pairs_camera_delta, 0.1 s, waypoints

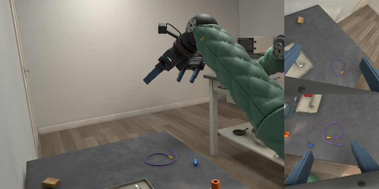R 208 -71 1320, -45 84 -30, -67 -10 74, 70. L 49 -71 885, -54 49 68, 53 -42 73, 110. Base. Camera 572, -8 -97 -23

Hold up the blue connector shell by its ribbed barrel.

R: position x=+2 y=+48 z=-31 rotation rx=+0.7 ry=-6.9 rz=-2.5 | L: position x=+0 y=+0 z=+0 rotation rx=+0.1 ry=+0.0 rz=+0.1 | base forward=+0 left=+0 turn_left=+0.0
